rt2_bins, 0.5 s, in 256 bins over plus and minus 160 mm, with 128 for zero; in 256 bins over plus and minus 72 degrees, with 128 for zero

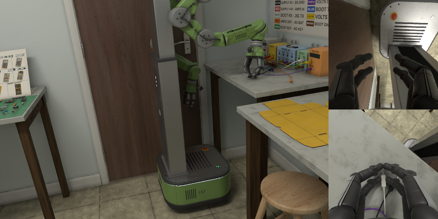R 320 -263 876, -26 -22 -94, -65 76 0, 0, tips 18 -6 145, 18 7 146, -18 12 147, -18 -12 147. L 56 192 600, -25 0 -97, 0 -100 0, 50, tips 18 33 146, 18 -33 146, -18 -33 146, -18 33 146. Base. Camera -407 -1714 1305, 14 93 -35, 98 -19 -10

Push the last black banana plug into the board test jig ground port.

0 117 173 142 128 128 108 255 128 128 128 128 128 128 128 128 128 128 128 128 128 128 128 128 128 128 153 128 128 128 128 128 128 128 128 128 128 128 128 128 128 128
